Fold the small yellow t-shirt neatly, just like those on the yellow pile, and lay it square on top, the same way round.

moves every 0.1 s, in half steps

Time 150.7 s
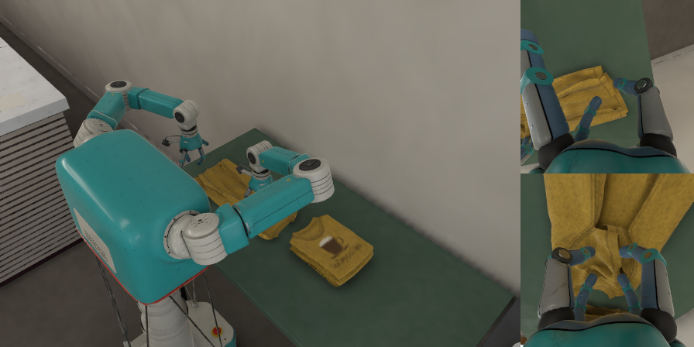C542 R494771515500600500598500519050t500469623i531500623m500532623r468500623e527691456 L432763561500600500411500545028t500521623i596500609m500479623r404500608e368712595

R497458504500506500500
R499458507500510500500
R501462511500510500500
R500466513500508500500
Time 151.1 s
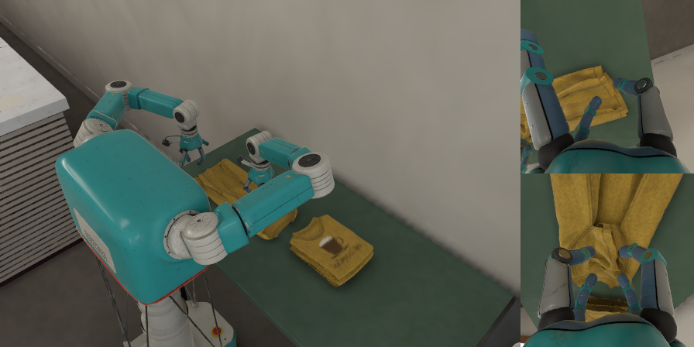C542 R494763517500600500599500513050t500469623i531500623m500532623r468500623e527687456 L432763561500600500411500545028t500521623i596500609m500479623r404500608e368712595

R500472513500506500500
R498476510500506500500
R500486504
hold
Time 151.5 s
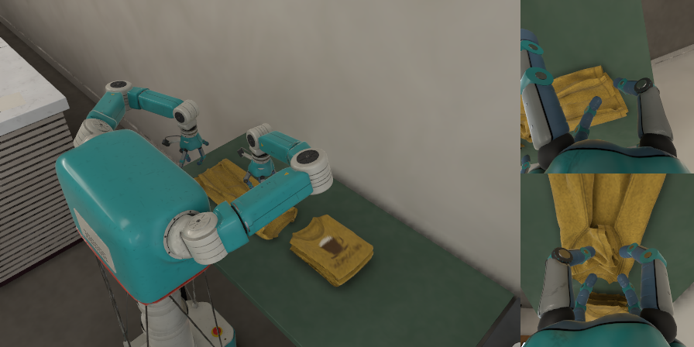C542 R494758519500600500600500509050t500469623i531500623m500532623r468500623e526685457 L432763561500600500411500545028t500521623i596500609m500479623r404500608e368712595

hold
hold
R499498498 L500498500 B500501501
R501498497 L503498501 B499501503
R505498497500502500500 L507498501500502500500 B498501506
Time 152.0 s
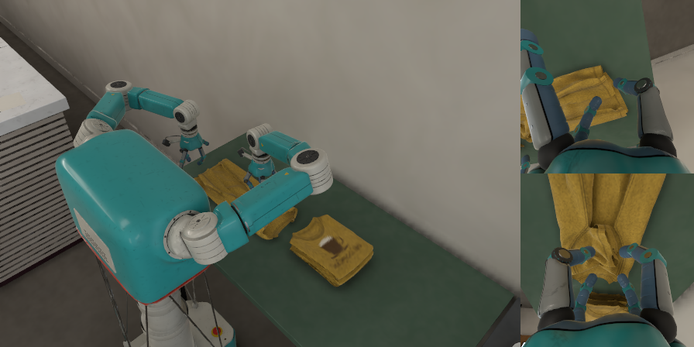C542 R494758519500600500600500509050t500469623i531500623m500532623r468500623e526685457 L432763562500600500411500545028t500521623i596500609m500479623r404500608e368712595

R506496499 L509496500 B497501511
R508496498e498492501 L510496502 B496501514
R510496497500502500500e501494497 L511496503500502500500 B496501517
R513496495500504500500 L517498502502504499500 B495502520
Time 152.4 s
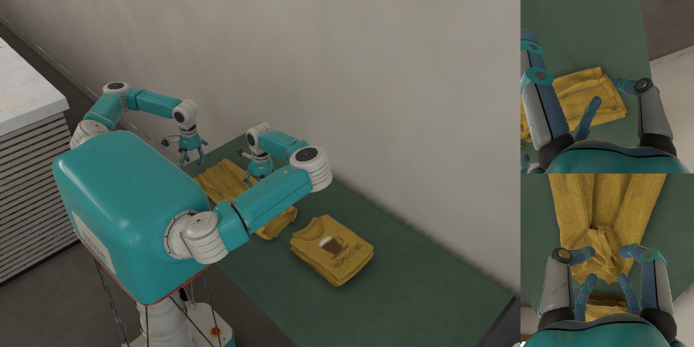C542 R494758520500600500600500510050t500469623i531500623m500532623r468500623e525684458 L431763562500600500410500544028t500521623i596500609m500479623r404500608e365712592

R517498493500506500500 L524498503500506500500 B494503521
R518498491500506500500 L527496504500506500500 B493503524
R518498491500506500500 L528498506500506500500 B493504526
R520496492500506500500 L530498505502506499500 B493505528
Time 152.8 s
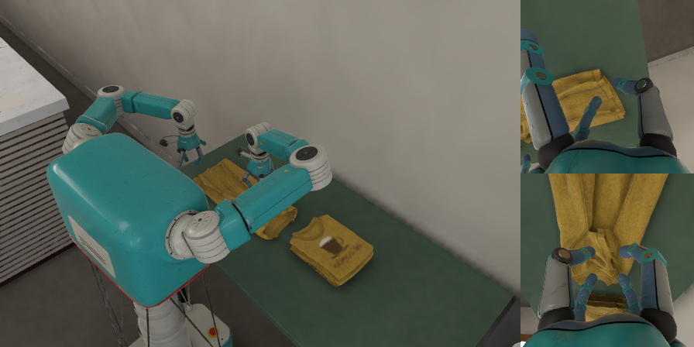C542 R493758521500600500599500511050t500469623i531500623m500532623r468500623e525684460 L429763562499600500410500543028t500521623i596500609m500479623r404500608e362713588

R524496490500506500500 L534498505502506499500 B493506529
R525498487500508500500 L536496504500508500500 B492506530
R523498488501508497500 L534496505500508500500 B492507531
R522496486501508497500 L531496504500508500500 B493508532
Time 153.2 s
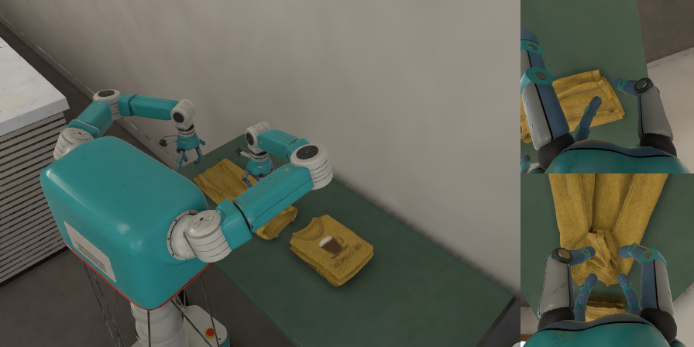C542 R492758522500600500599500512050t500469623i531500623m500532623r468500623e526684461 L429763562499600500410500543028t500521623i596500609m500479623r404500608e360714581

R523496488500508500500 L532498506500508500500 B494509530
R522498486498508501500 L535498502500508500500 B494510529
R521498484500508500500 L534498500502508499500 B495511527
R518496484500506500500 L530496500502506499500 B496511526
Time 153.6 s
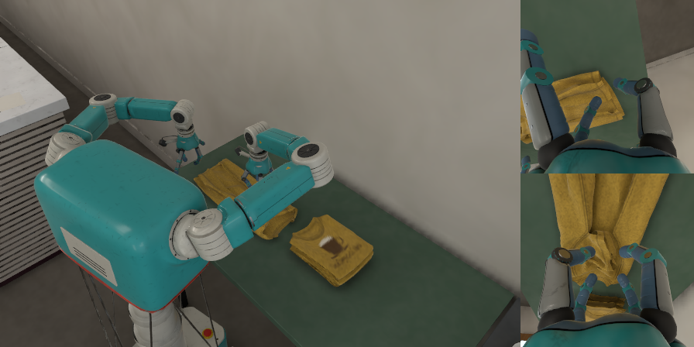C542 R492758522500600500599500512050t500469623i531500623m500532623r468500623e527684462 L429763562499600500410499543028t500521623i596500609m500479623r404500608e358714576

R518498486500506500500 L525496500499506498500 B497512522
R515498485500506500500 L524498499500506500500 B498513520
R513496486500506500500 L521498498500506500500 B499514516
R511496487500506500500 L517496498500504500500 B500514512
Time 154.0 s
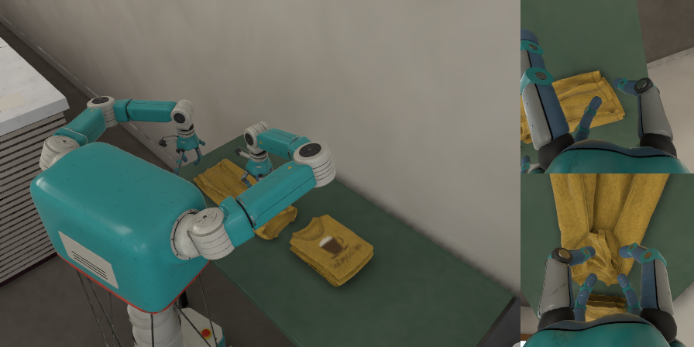C542 R492758521500600500599500511050t500469623i531500623m500532623r468500623e528683461 L429763562499600500410499543028t500521623i596500609m500479623r404500608e358714572

R507498487500504500500 L514496497500504500500
R505498488 L512498496502504499500
R506498490500504500500 L510498497
R504496491 L507496496500502500500
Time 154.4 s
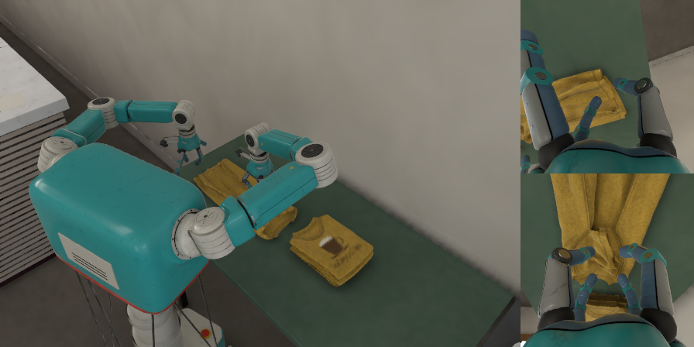C542 R493758520500600500600500510050t500469623i531500623m500532623r468500623e529683460 L430763561500600500410500544028t500521623i596500609m500479623r404500608e359714570

R503496494 L505496497
R503498496 L504498498500502500500
R501498497 L502498499
hold
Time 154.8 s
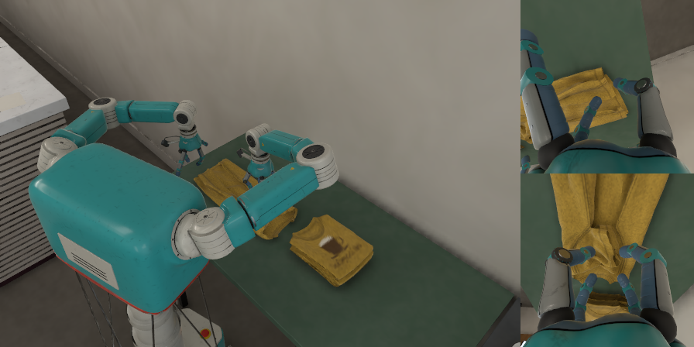C542 R494758519500600499600500509050t500469623i531500623m500532623r468500623e530683460 L431763561499600500411499545028t500521623i596500609m500479623r404500608e360714570

hold
R499498498 B500500500
R501498497 L501498497 B500500502
R498496492 L501496493 B503500503
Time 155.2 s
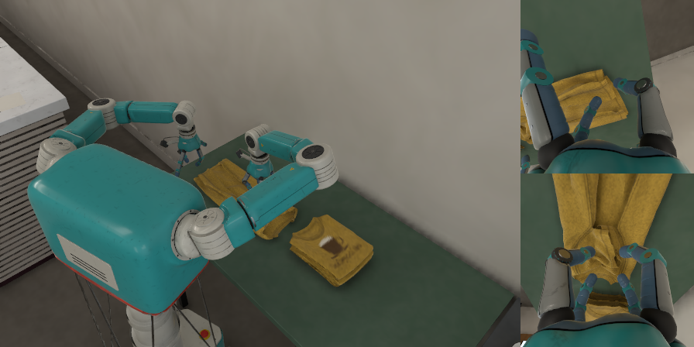C542 R493758518500600500600500510050t500469623i531500623m500532623r468500623e529683459 L430763560499600500411500545028t500521623i596500609m500479623r404500608e359714569

R505498493500502500500 L507498496500502500500 B504500506
R506498490500504500500 L510498497500504500500 B504500509
R502496487 L508496494 B503501512
R503496485500504500500 L510496493500504500500 B502501514
